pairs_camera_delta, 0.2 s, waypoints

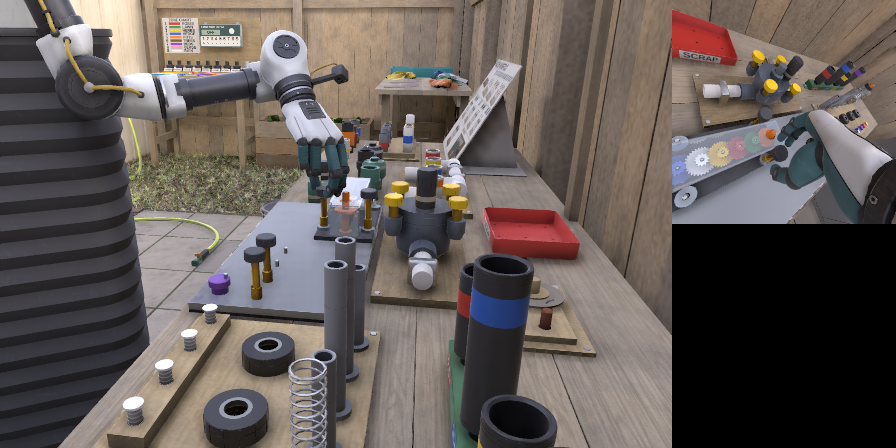R -20 -64 877, 0 94 33, 53 28 -80, 37, tips 14 21 124, 24 73 125, 6 73 125, -10 40 66, -22 39 59. Base. Camera 326, 0 -94 -33

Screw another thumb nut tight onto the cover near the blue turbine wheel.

position x=-3 y=-12 z=-12 rotation rx=-0.2 ry=-0.1 rz=-0.2 grip=+1 thumb thumb_x=+0 thumb_y=+0 thumb_z=+0 index index_x=+0 index_y=+0 index_z=-1 middle middle_x=+0 middle_y=+0 middle_z=+0 ring ring_x=+0 ring_y=+0 ring_z=+0 little little_x=+0 little_y=+0 little_z=+0 | base forward=+0 left=+0 turn_left=+0.0
